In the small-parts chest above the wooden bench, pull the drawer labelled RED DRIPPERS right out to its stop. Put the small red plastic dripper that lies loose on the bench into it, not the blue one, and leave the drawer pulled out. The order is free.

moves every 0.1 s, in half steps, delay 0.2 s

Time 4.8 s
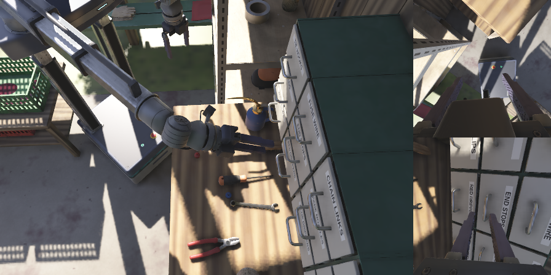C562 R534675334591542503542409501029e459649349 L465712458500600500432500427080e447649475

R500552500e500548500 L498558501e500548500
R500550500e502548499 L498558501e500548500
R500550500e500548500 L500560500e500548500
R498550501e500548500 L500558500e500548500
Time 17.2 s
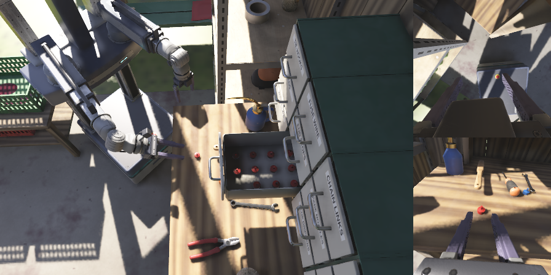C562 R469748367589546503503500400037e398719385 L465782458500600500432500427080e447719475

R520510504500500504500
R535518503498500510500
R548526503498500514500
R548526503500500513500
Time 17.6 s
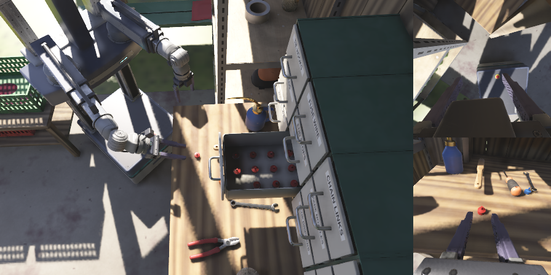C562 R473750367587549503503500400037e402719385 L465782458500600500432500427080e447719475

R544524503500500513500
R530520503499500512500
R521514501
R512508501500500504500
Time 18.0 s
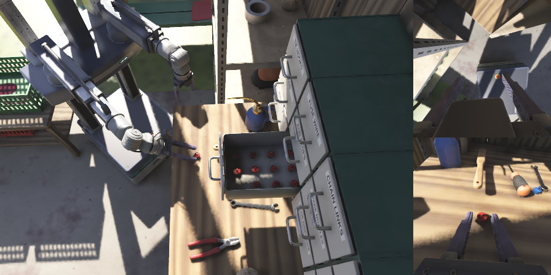C562 R482755368582558503503500400037e413719384 L465782458500600500432500427080e447719475

hold
hold
hold
R500498500500500500480
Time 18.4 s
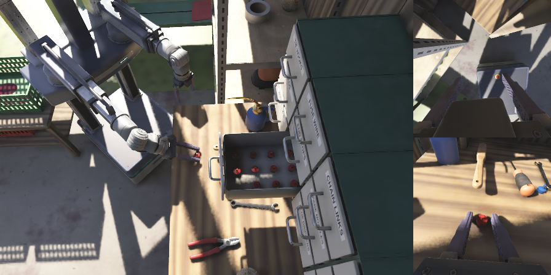C562 R483756368581559503503500400037e415719384 L465782458500600500432500427080e447719475

hold
hold
hold
hold
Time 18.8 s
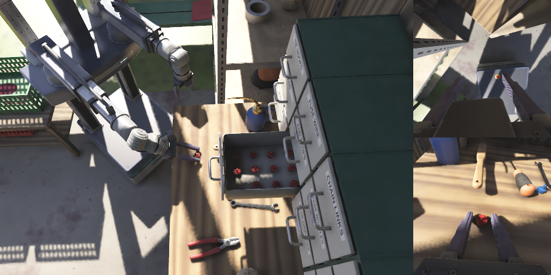C562 R483756368581559503503500400036e415719384 L465782458500600500432500427080e447719475

hold
R500498500500500500492
hold
hold
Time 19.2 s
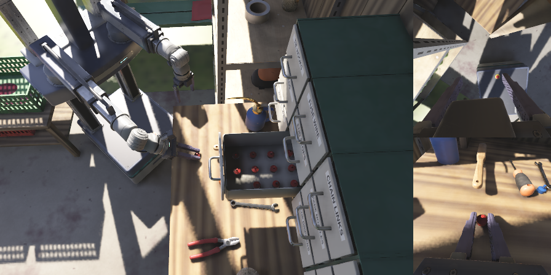C562 R483756368581559503503500400021e415719384 L465782458500600500432500427080e447719475

R498498501500500500504
hold
hold
R500498500
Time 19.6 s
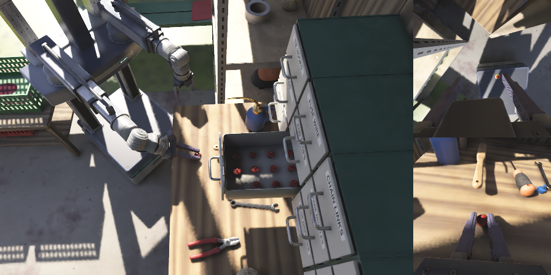C562 R483756368581559503503500400021e415719384 L465782458500600500432500427080e447719475

hold
hold
R500496500 L500496500
R500490500 L500490500
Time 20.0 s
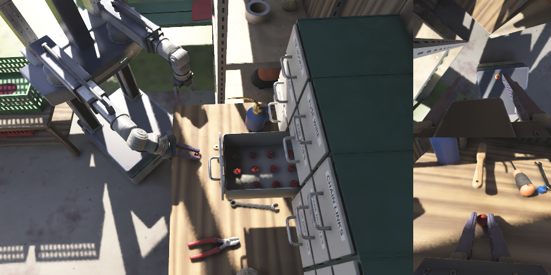C562 R483756368581559503503500400021e415719384 L465782458500600500432500427080e447719475

R500482500e501484502 L500482500e500484500
R500472500e501474502 L500472500e500474500
R500462500e501464502 L500462500e500464500
R500452500e498458501 L500452500e498458501
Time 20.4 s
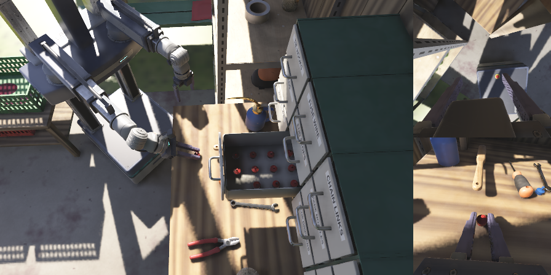C562 R483753368581559503503500400021e415716384 L465779458500600500432500427080e447716475

R498444501e496454502 L500444500e498454501
R498436501e494452501 L498436501e498452501
R500438500e495452503 L498436501e498452501
R500442500e498452501 L501436502e498452501
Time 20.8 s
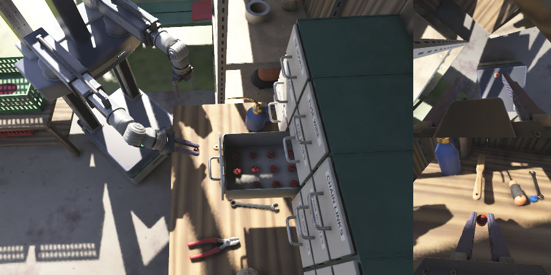C562 R483743368582558503503500400021e414707384 L465770458500600500432500427080e447707475

R500446500e498452501 L501438502e500452500
R500446500e499452503 L500438500e499452498
R500446500e501452502 L500438500e497452499
R500442500e499452503 L500436500e499452498
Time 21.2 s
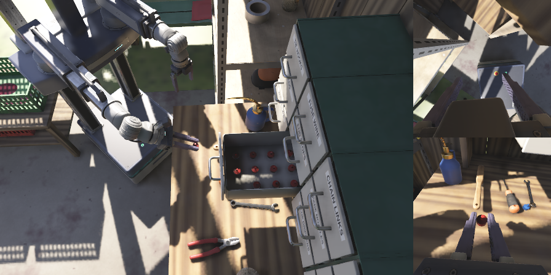C562 R483733368582557503503500400021e414697384 L465760458500600500432500427080e447697475

R499442503e496452502 L500436500e497452499
R498444501e498452501 L498436501e497452499
R500444500e498452501 L498436501e497452499
R500446500e500454500 L500438500e500454500
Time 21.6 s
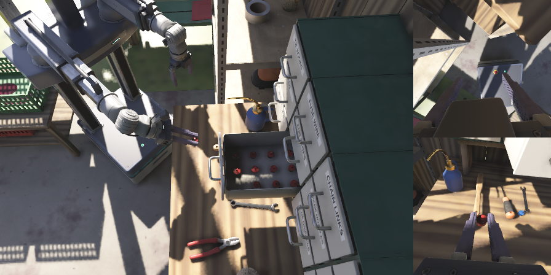C562 R483723368582557503503500400021e414687384 L465749458500600500432500427080e447687475

R500446500e499454503 L500438500e499454498
R500446500e499452503 L500438500e499452498
R500444500e499452503 L500438500e500452500
R498444501e499452503 L500438500e500452500
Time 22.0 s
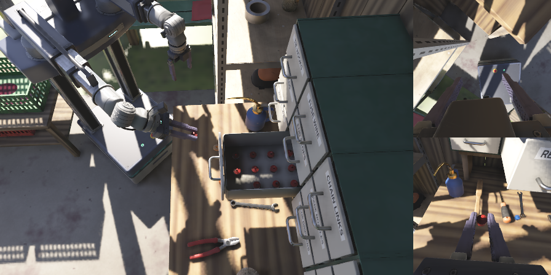C562 R483713368582557503503500400021e414677384 L465740458500600500432500427080e447677475

R498446501e499454503 L500438500e498454501
R500446500e498452501 L500438500e498452501
R500446500e501452502 L500438500e498452501
R500444500e499452503 L498438501e498452501
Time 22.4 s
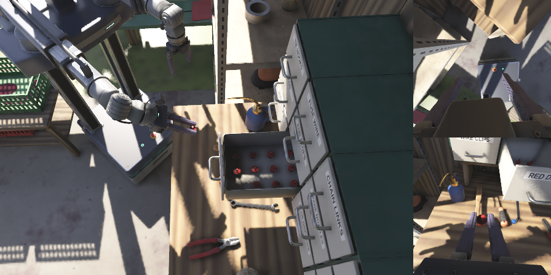C562 R483702368582557503503500400021e414667384 L465728458500600500432500427080e447667475

R500448500e501454502 L498442501e498454501
R500454500e503452501 L500448500e498452501
R501464502e504460503 L500458500e500460500
R499476503e501474502 L501474502e500474500
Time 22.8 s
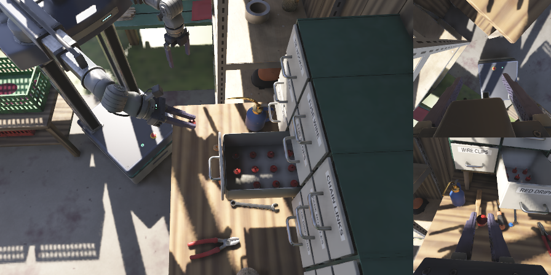C562 R483693368581558503503500400021e415657384 L465719458500600500432500427080e447657475

R498488501e499490503 L501488502e498490501
L500496500
hold
hold
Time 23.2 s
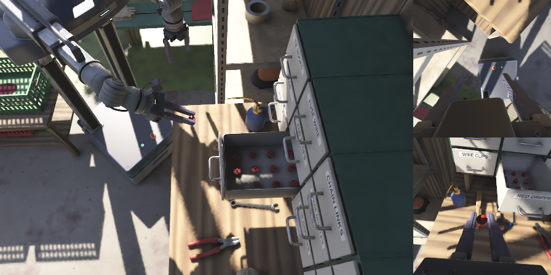C562 R483690368581559503503500400021e415653384 L465716458500600500432500427080e447653475

R513490491500500496500
R530482479500500491500
R555470462501500484500
R572460451501500479500
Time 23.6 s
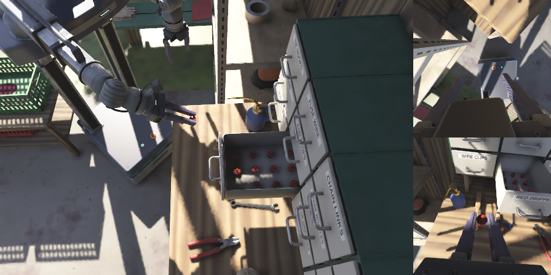C562 R486689366582557503503500400021e417653382 L465716458500600500432500427080e447653475

R584460448499500480500
R586466449500500482500
R590476452501500488500
R593486452
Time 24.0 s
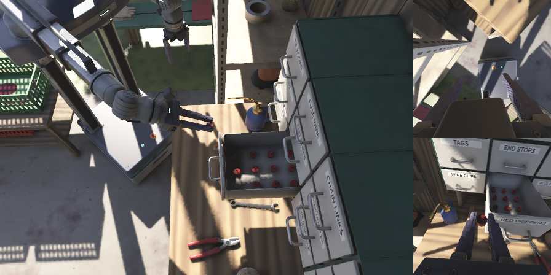C562 R502682356589546503503500400021e428653372 L465716458500600500432500427080e447653475

R592496457
R592506460499500503500
R591520462499500512500
R584536463498502519500
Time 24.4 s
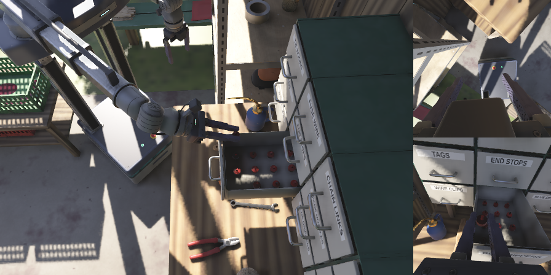C562 R520681346590544503504500400021e446653361 L465716458500600500432500427080e447653475

R572550469498502528500
R556560477497500535500
R533564486499500538500
R519564493498500541500
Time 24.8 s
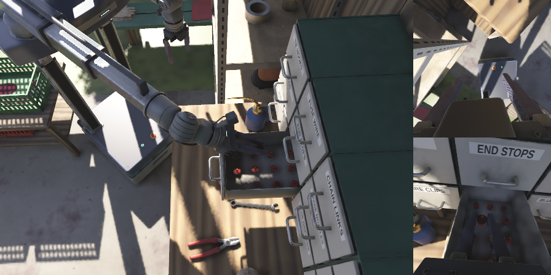C562 R536691340580559502503500400021e466653354 L465716458500600500432500427080e447653475

R505558497499500538500
R499550498498500537500
R496538500499500530500
R498528501499500525500
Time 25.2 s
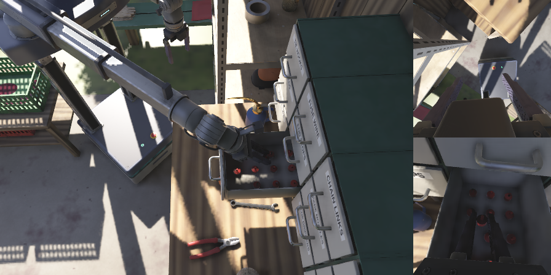C562 R538703339562579502503500400021e479653353 L465716458500600500432500427080e447653475

R498518501500500518500
R498512501499500512500
hold
hold
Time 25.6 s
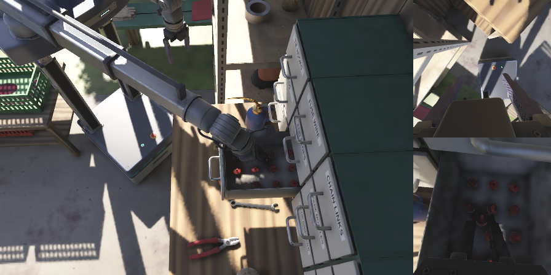C562 R538708338551586502503500400021e486653352 L465716458500600500432500427080e447653475

R498498501500500500500
hold
hold
R501498502500500500510
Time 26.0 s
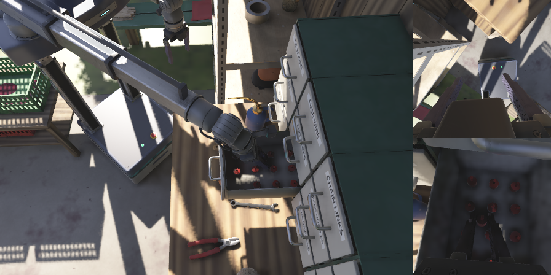C562 R538708339550587501503500400021e486653353 L465716458500600500432500427080e447653475

R499498503500500500508
R498498501
hold
hold
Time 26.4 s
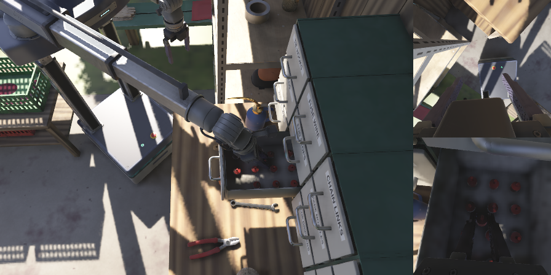C562 R538708339550587501503500400030e487653353 L465716458500600500432500427080e447653475

hold
R500492500500500496500
R500486500499500489500
R499474503501500479500
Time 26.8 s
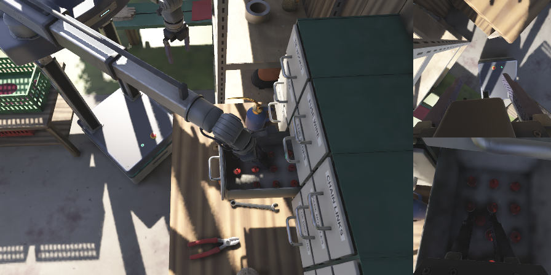C562 R538708339550586501503500400029e486653353 L465716458500600500432500427080e447653475

R499460503501500470500
R498448501502500463500
R496440500503500461500
R488434499502500459500
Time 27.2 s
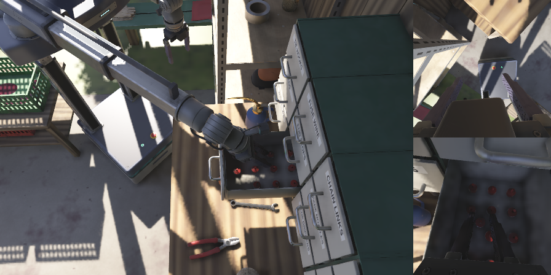C562 R538701339565576502503500400029e477653353 L465716458500600500432500427080e447653475

R478432500500500460500
R459430498501500462540
R437430500502500463540
R417440498502500468540
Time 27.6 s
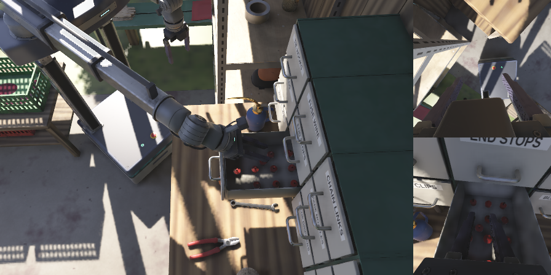C562 R532687339585553503503500400030e463653353 L465716458500600500432500427080e447653475

R403456498500500478540
R395472496500500487536
R389484496
R389494496
